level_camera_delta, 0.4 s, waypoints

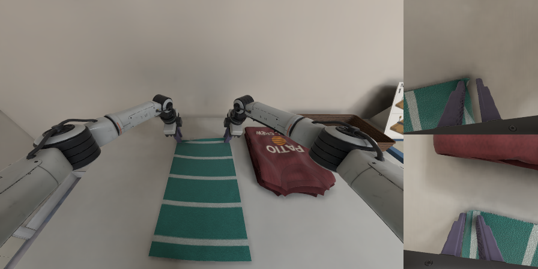R 134 507 531, -10 96 27, -1 27 -96, 22. L -122 507 533, 11 96 27, 2 -27 96, 23. Base. Head 0 42. Camera 1330, 0 67 74, 100 0 0

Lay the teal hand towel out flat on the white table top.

R501501503502500500504 L500501503502500500499 B500500500
